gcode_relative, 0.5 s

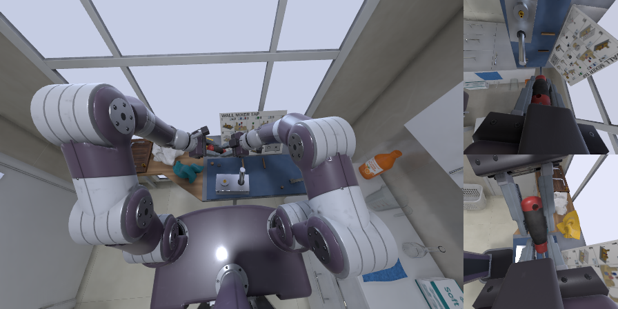R 397 -2 346, 19 71 -68, 96 0 27, 27. L 390 31 372, 20 -66 -72, 97 1 26, 33. Base. Camera 11 -6 924, 54 -5 -84, -9 -100 0

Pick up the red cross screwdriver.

T1 G91 G1 X-0.9 Y-2.5 Z2.3 A0.0 B0.1 C0.1 S46.3
T2 G91 G1 X0.0 Y0.0 Z0.0 A0.0 B0.0 C0.0 S23.4
